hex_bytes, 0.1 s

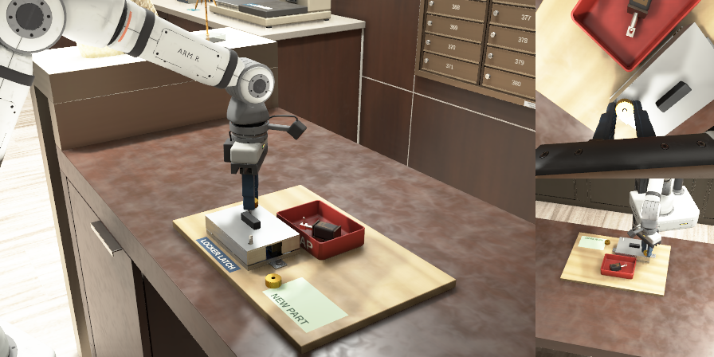R -41 491 1015, -1 100 0, -16 0 -99, 24. Camera 560, -1 40 91, 100 2 0

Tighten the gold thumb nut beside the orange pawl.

8038038008047FDAE6FFF
